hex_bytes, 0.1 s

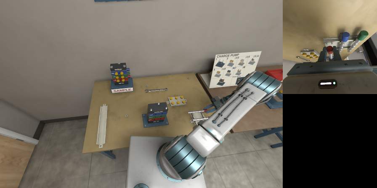R 498 752 399, -62 78 -8, 13 0 -99, 21. Base. Camera 808, 0 80 59, 100 0 0

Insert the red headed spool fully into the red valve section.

7278018AC8087E57FEFFF800800800
